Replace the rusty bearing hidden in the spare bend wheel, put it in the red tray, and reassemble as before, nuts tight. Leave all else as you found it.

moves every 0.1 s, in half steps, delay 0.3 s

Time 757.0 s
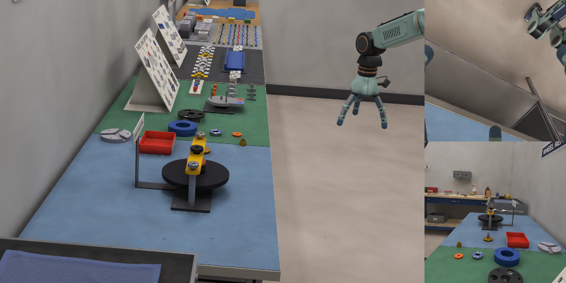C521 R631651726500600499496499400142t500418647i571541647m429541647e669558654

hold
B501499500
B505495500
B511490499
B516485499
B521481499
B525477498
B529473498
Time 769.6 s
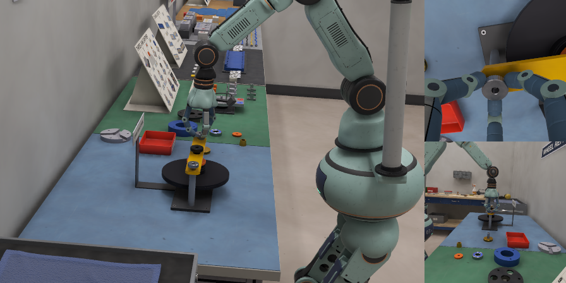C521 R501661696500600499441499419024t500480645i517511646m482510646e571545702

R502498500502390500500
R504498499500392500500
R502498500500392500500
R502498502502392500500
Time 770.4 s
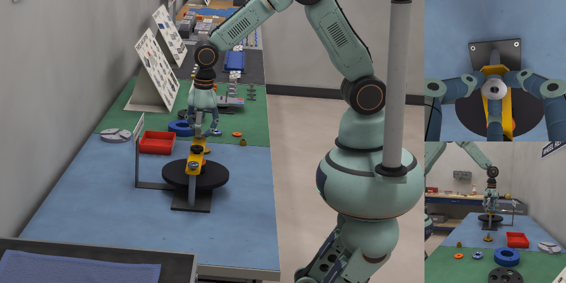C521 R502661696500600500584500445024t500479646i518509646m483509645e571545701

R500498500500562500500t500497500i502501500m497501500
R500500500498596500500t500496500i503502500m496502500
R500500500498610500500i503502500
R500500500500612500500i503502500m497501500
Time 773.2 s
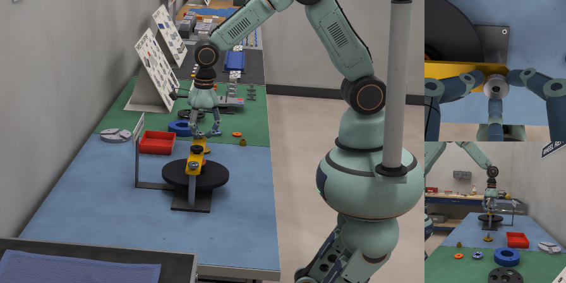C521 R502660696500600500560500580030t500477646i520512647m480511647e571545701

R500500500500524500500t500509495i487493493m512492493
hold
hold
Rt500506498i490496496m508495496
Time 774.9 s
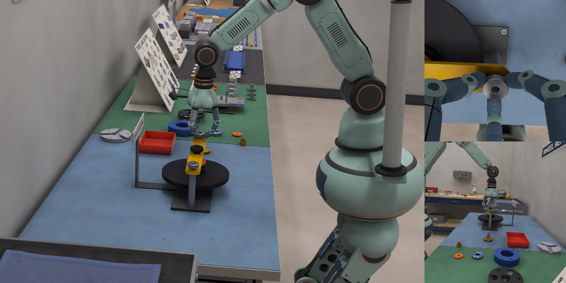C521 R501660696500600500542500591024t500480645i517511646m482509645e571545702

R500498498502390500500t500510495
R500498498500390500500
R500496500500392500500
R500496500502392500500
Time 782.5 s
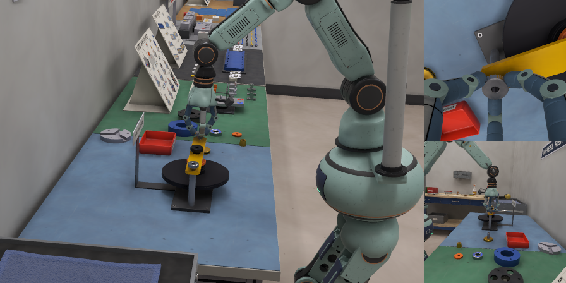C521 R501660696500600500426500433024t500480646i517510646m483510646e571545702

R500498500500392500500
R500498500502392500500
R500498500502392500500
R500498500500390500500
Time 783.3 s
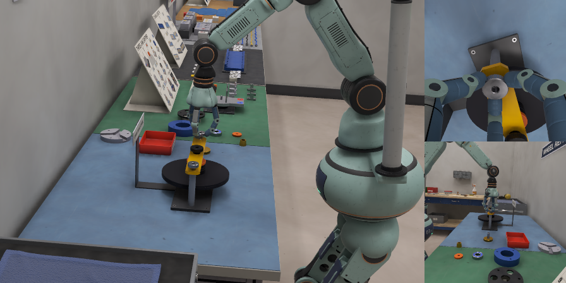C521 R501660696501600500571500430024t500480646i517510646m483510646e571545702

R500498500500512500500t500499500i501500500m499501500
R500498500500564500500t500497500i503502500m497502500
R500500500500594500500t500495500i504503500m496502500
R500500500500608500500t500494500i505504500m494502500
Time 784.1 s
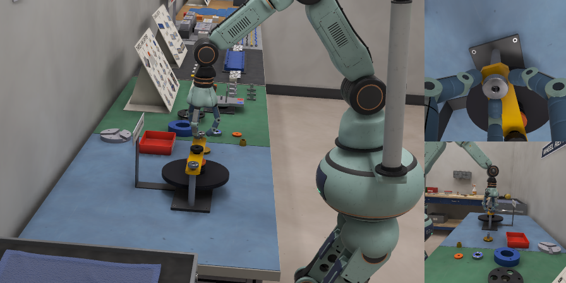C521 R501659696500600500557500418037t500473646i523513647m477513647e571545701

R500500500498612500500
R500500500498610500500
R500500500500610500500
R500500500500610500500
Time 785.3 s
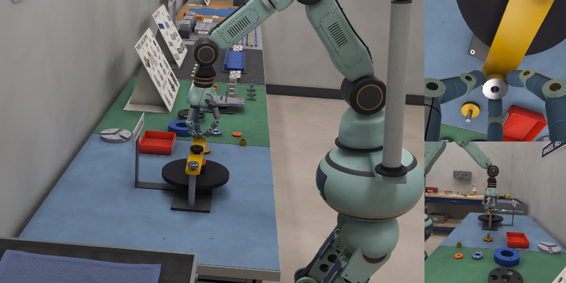C521 R501659696500600500404500529028t500478646i519511647m481511647e571545702

Rt500512494i484492492m515489491
Ri485493493
Rt500511495
R500498500500492500500
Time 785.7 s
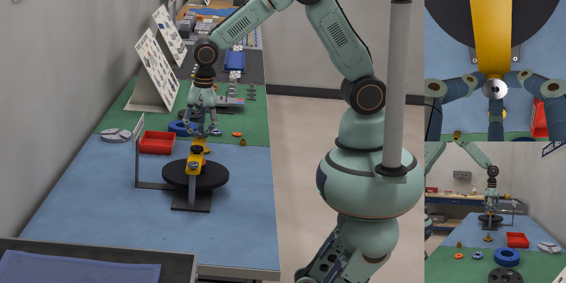C521 R501660696500600500419500559024t500480646i517509646m483511646e571545702

R500498500500456500500m514489492
R500498500500416500500
R500498500500398500500
R500498500500394500500
R500498500502394502500
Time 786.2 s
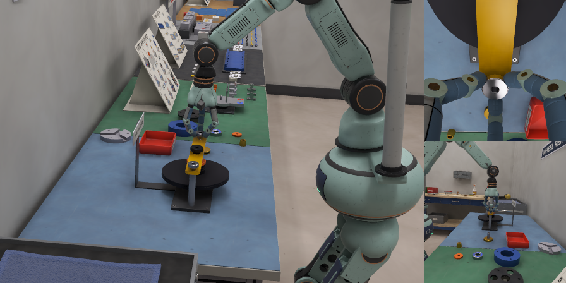C521 R501660696500600500412500547024t500480646i517510646m482510646e571545702

R500496500502394502500
R500496500500394500500
R500496500500396500500
R500496502502394500500
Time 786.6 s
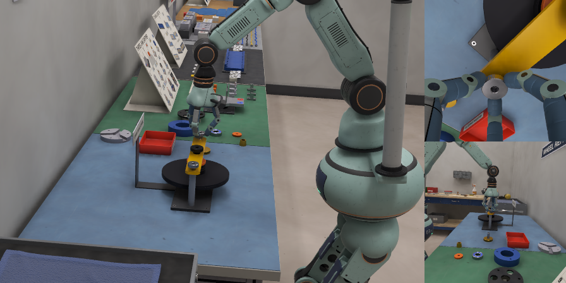C521 R501659696500600500404500471024t500480646i517510646m482510646e571545702

R500496500502392500500
R498496500500394500500
R498496500500394500500
R500496500500394502500
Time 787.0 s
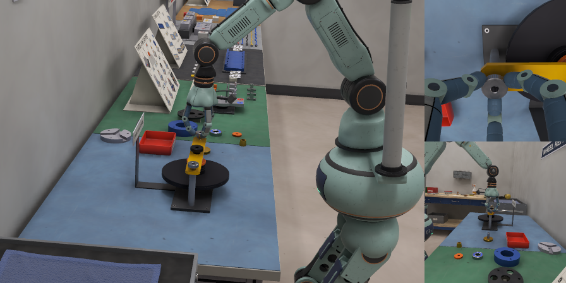C521 R501659696500600500453500412024t500480646i517510646m482510646e571545702

R500496500500394502500
R498494500502396502500
R500496500502394500500
R500500500500394500500
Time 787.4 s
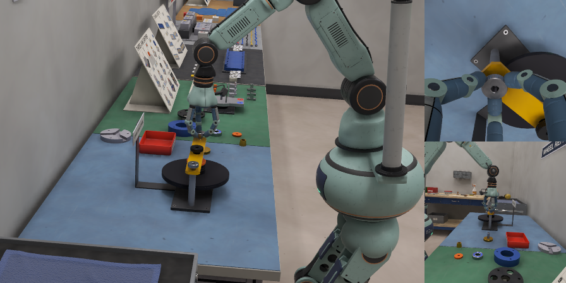C521 R502659696500600500531500405024t500479646i517510646m482510646e571545702

R500500500500402500500
R500498500500438500500
R500500500500478500500
hold
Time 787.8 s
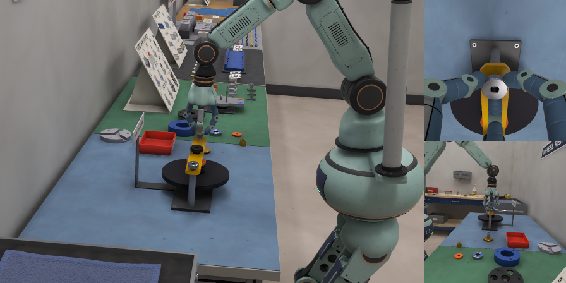C521 R501659696500600500589500455024t500480646i517510646m482510646e571544702

hold
hold
hold
hold
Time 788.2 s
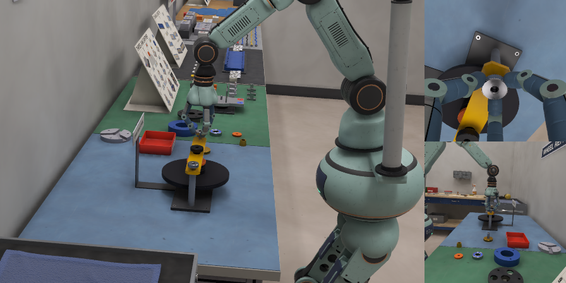C521 R501659696500600500598500481024t500480646i517510646m482510646e571544702

hold
Ri487492493
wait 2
R500486500
R502472500500506500500
R514468497500528500500
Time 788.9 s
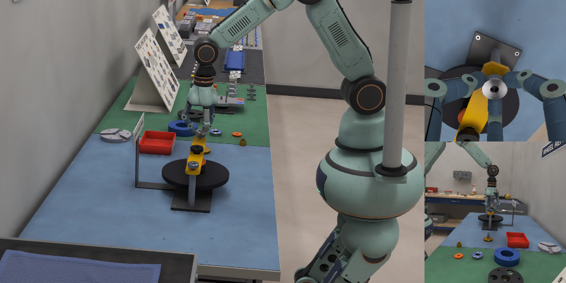C521 R501659696500600500598500481024t500479646i517509646m482510646e571544702

R526474496500552500500
R541494493500572500500
R553518490500586500500
R559534489500592498500
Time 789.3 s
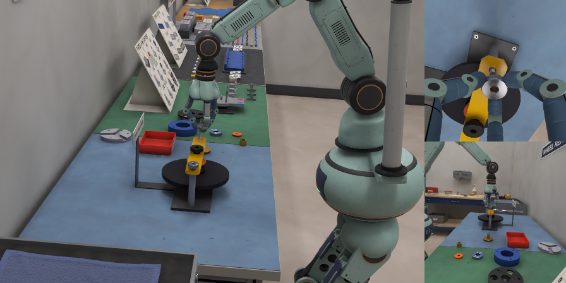C521 R503653695500600500594500467024t500479646i517509646m482510646e575542702

R559540489500592498500
R557542489500592500500
R556544492498594500500
R554546492498592500500
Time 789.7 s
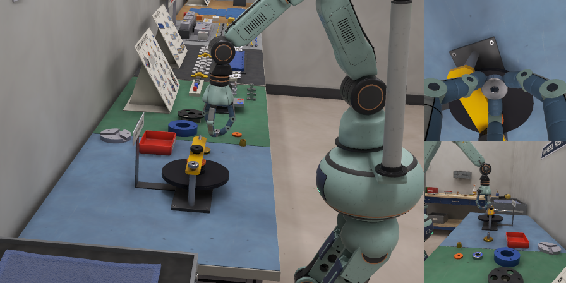C521 R515658693500600500556500417024t500479646i517509646m482510646e580539701

R555548492500594498500
R553546490500592498500
R551548490498592500500
R547550491498592500500
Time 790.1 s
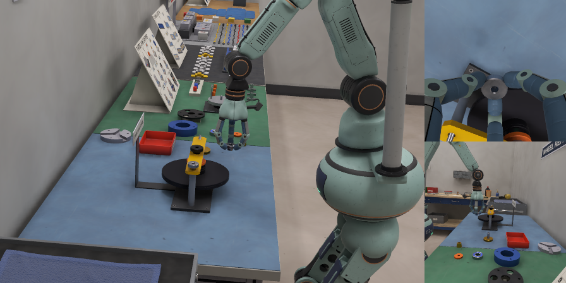C521 R527668691500600500490500400024t500479646i517509646m482510646e582538700

R543550492498592498500
R534546494500584498500
R523542495500574500500
R514538497500548500500
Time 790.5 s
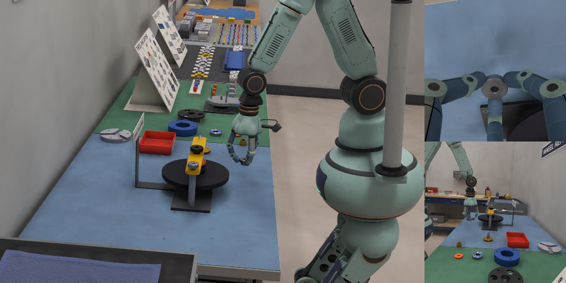C521 R538678689500600500429500430024t500479646i517509646m483510646e580539699

R506530499500520500500
R502522502500506500500
R500514500
R500508500
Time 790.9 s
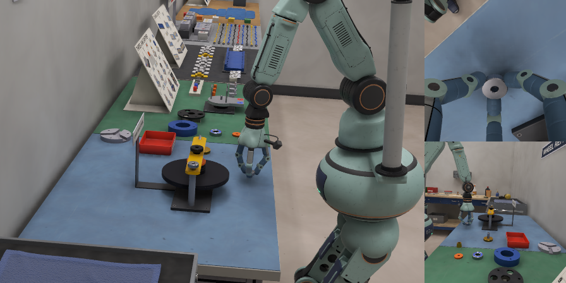C521 R542687688500600500405500468024t500480646i517510646m482508646e574543697

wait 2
R500500500t500506497i493496497m508496496
R500498500t500499500i499500500m501500500
Rt500498500i502501500m498501500
Rt500496500i503502500m497502500
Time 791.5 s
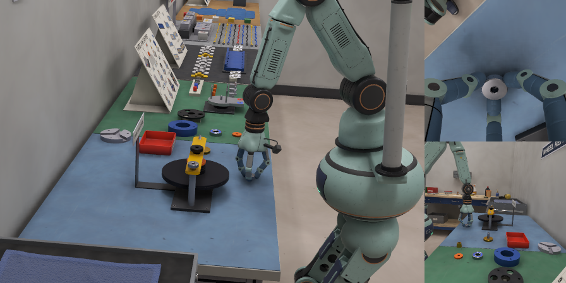C521 R542690689500600500405500469024t500480646i517509645m482508646e571545696

Rt500493500i507504500m494504500
Ri507504500m494505500
Rt500496501i505503501
R500492500
R500480500
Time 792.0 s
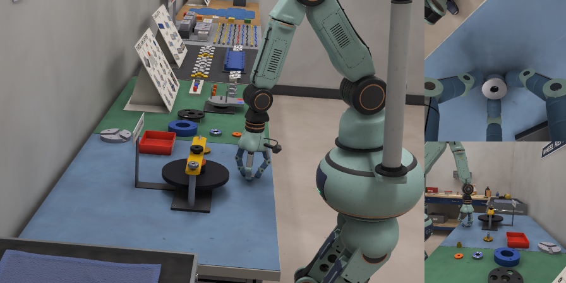C521 R542690688500600500405500469033t500474646i520512646m478511646e571545696

R495464497500508500500t500495500i505503500m496503501
R486448493498526500500
R474440485498550500500
R461440480500574500500
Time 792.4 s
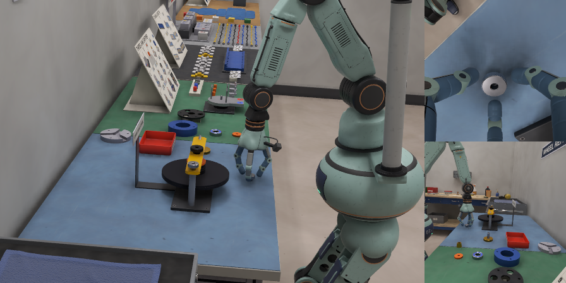C521 R542687688500600500405500469043t500470647i526515647m474514646e573544696

R453444476500588498500
R449446473500592498500
R446448471500594500500
R446450471498596500500
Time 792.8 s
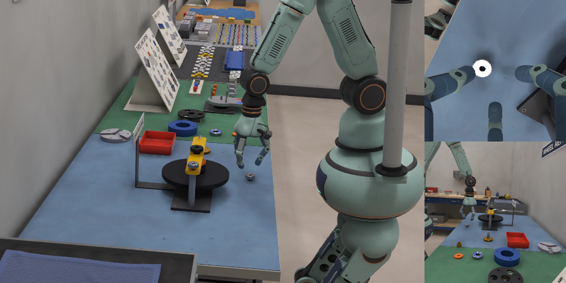C521 R537675686500600500400500504053t500466647i530517647m471517647e582539698

R446452471498594500500
R444452472500594500500
R444454472500596500500
R444456470498596500500
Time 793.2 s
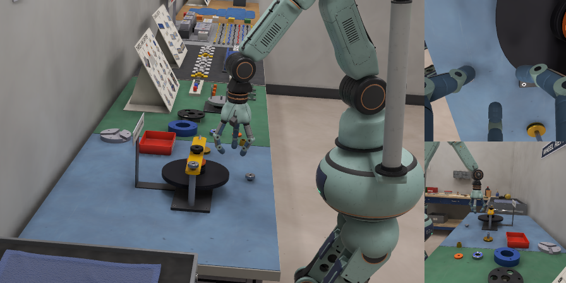C521 R526664680500600500427500568053t500466647i530517647m471517647e583538697

R442456470498596500500
R442462470500594500500
R446472471500594500500
R455492475500594500500
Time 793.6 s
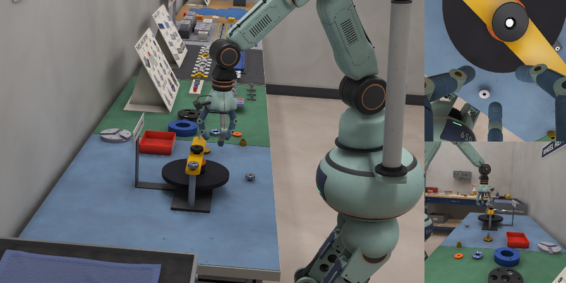C521 R513654673500600500489500599053t500466647i530517647m471517647e580540695

R467508481498584500500
R481516490498564502500
R493516497500540502500
R500510500500518500500
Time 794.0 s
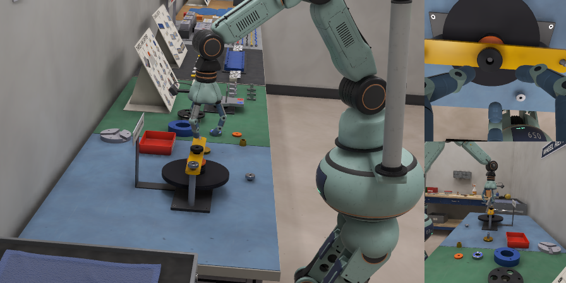C521 R502648667501600500556499583053t500466647i530517647m471517647e574544692

hold
hold
hold
R502510500t500501500i499499500m501500500
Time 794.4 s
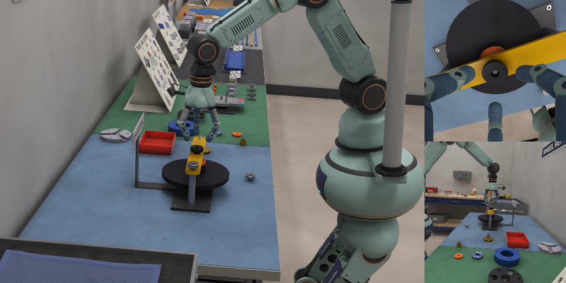C521 R499651666500600500580500560053t500466647i530517647m471517647e571546690

R502522500
R502532500
R502534500i499500500
R502528500
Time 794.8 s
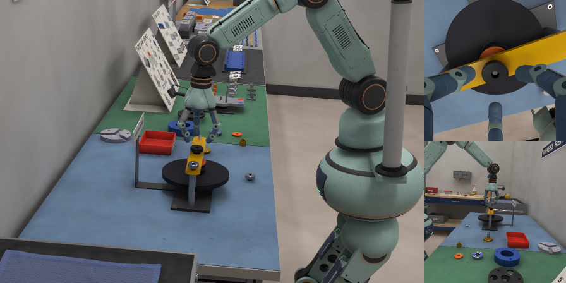C521 R500653666500600500580500560052t500466647i530517647m471517647e571546690

R500520500t500506500i495497500m505497500
R500514500t500510500i491495500
R500508500t500505500i496497500m505497500
R500504500t500505500i496497500m505497500
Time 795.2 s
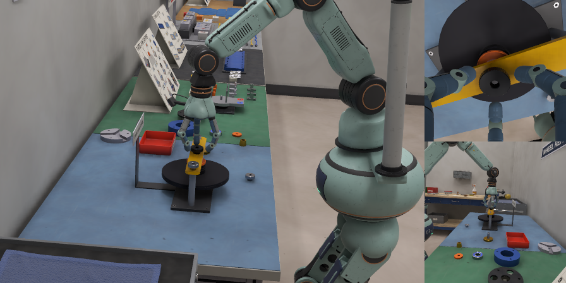C521 R500659666500600500580500560050t500467647i529517647m472517647e569548690

Rt500503499i497498499m504497499
Rt500508497i490495496m509494496
Rt500511495i486492493m512492493
R500500500500494500500m511493494
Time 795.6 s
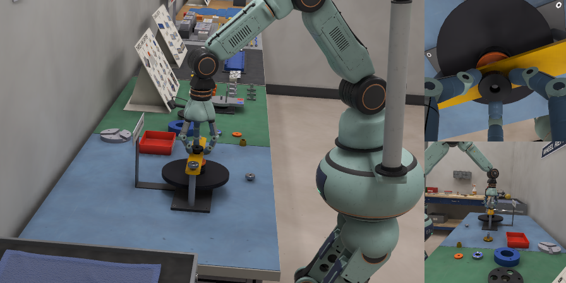C521 R500661666500600500580500560036t500474647i523513647m478513647e568548689

R500498500500456500500t500508497i491495496m508495496
R500498500500414500500
R502498500500396502500t500509497i491493496m509496496
R502498500500392502500t500510496i489492495m511495495
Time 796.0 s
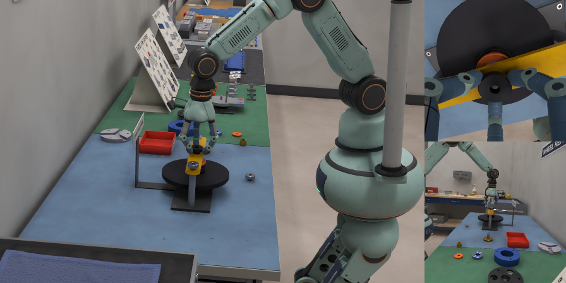C521 R500661666500600500576500565032t500476646i521512646m480511645e568549689

R502498500502392500500t500511496i487491494m513494495
R502498500502392500500t500512495i486490493m513493494
R502498500500392500500
R502498500500392500500
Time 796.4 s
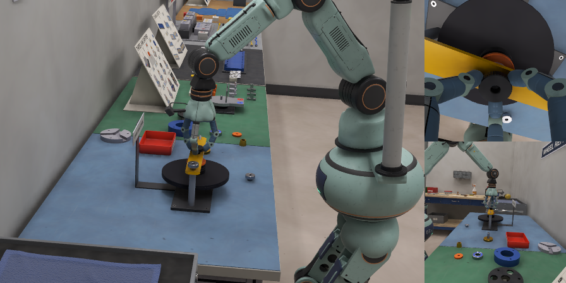C521 R500661666500600500510500599032t500476646i521513646m480512645e568548689

R502498500500390500500
R502498500502392500500
R502498500502392500500
R502498500500392500500
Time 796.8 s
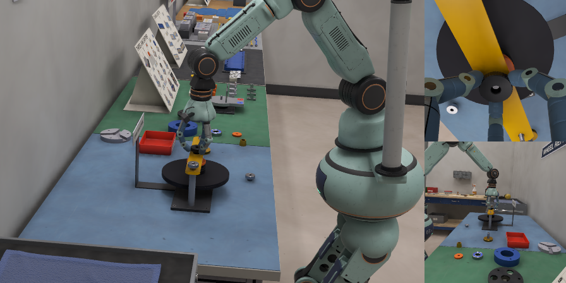C521 R500661666500600500435500576032t500477646i521513646m480512646e568548689

R502498500500392500500
R502498500500390500500
R502498500500392500500
R502498500500392500500t500510496i487488493
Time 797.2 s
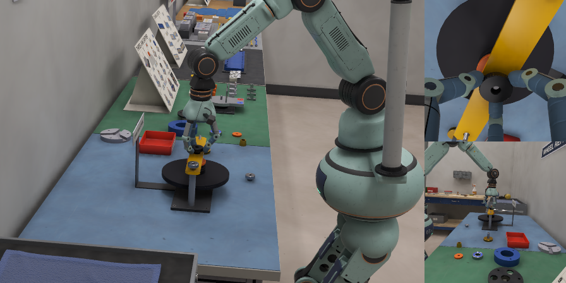C521 R500661666500600500400500505032t500477646i521513646m480512646e568548689

R502498500502390502500
R502498500502392502500
R502498500500392500500
R502498500500392500500
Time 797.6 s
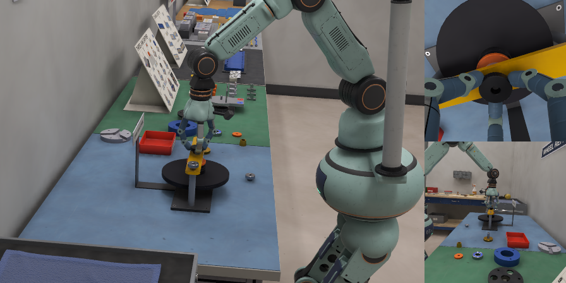C521 R500661666500600500428500430032t500477646i520513646m479512646e568548689

R502498500502390500500
R502498500502390500500
R502498500500392500500
R502498502500392500500i489489493m515494493
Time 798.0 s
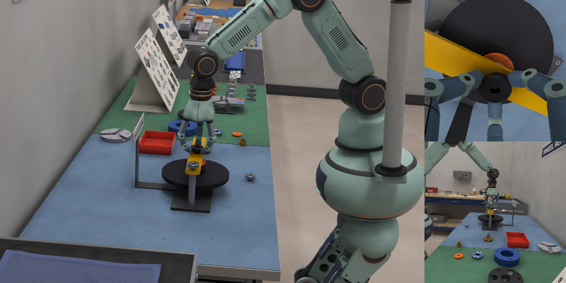C521 R500660666500600500501500400032t500476646i520513646m479512646e568548689

R502498502500392502500
R502498500500392502500
R502498502502392500500
R500498502502400500500t500509497i491492496m510496496
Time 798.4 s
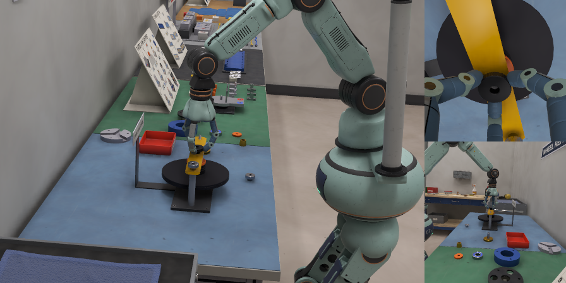C521 R500660666500600500573500432031t500476646i520512646m479511646e568549689

R500498502500452500500t500503499i497498499m504499499
R500498502500510500500t500499500i501501500m499500500
R500498502500562500500t500497500i502502500m497501500
R500500500498596500500t500495500i504503500m496502500
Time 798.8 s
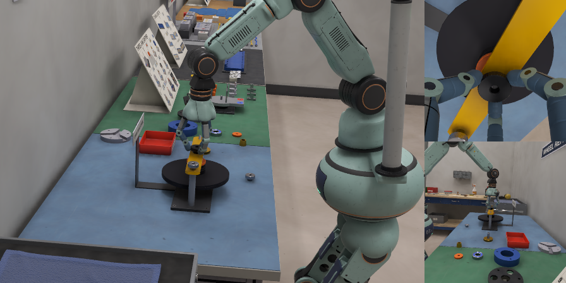C521 R500660666500600500600500498032t500475646i521512646m480512645e568549689

R500500500498610500500t500495500i505503500m495503500
R498500500500612500500m496503500
R498500500500610498500
R500500500498612498500
